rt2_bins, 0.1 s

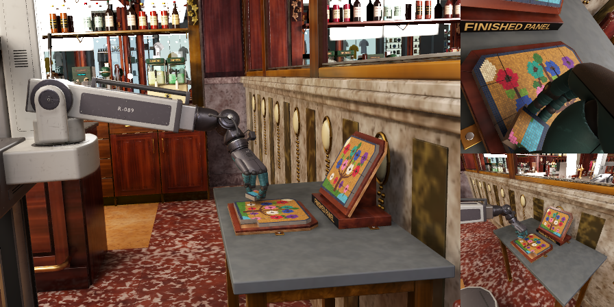R 610 -85 52, 1 11 -99, 47 -88 -9, 38, tips 16 16 122, 24 70 123, 6 70 122, -8 29 65, -17 31 57. Base. Camera 311 -1484 410, 16 97 -16, 99 -17 -4

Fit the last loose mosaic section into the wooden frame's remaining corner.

0 123 108 128 131 130 114 191 128 128 128 128 128 128 128 128 128 128 128 128 128 128 128 128 128 128
